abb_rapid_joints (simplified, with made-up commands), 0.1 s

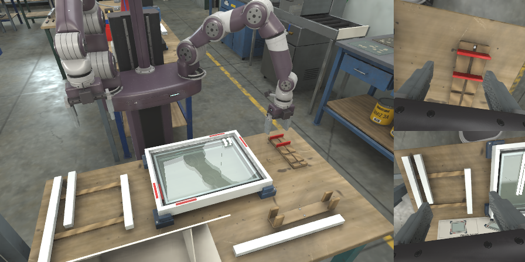R joints 12 -6 17 118 0 51 -12, 333 -244 310, 0 0 -100, 0 100 0, 94. L joints 40 46 9 99 2 25 -47, 380 453 88, 1 -1 -100, 9 100 -1, 82. Torso joints 769. Base. Camera 1036 -189 741, -73 30 -61, 39 92 -1
T_ROB_R: MoveAbsJ [11.8,-6.3,17.3,118.4,0.1,50.7,-11.9], v10, fine, tool0;
T_ROB_R: g_MoveTo 94.0;
T_ROB_L: MoveAbsJ [40.0,46.4,9.4,98.7,1.9,25.4,-47.1], v10, fine, tool0;
T_ROB_L: g_MoveTo 81.7;
Set_torso [768.6];
Set_base [0.0,0.0,0.0];

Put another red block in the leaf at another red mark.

T_ROB_R: MoveAbsJ [11.8,-6.3,17.3,118.4,0.0,50.7,-11.8], v10, fine, tool0;
T_ROB_L: MoveAbsJ [43.2,49.8,9.2,94.9,-0.1,25.5,-49.0], v300, fine, tool0;
Set_base [0.1,0.0,0.0];
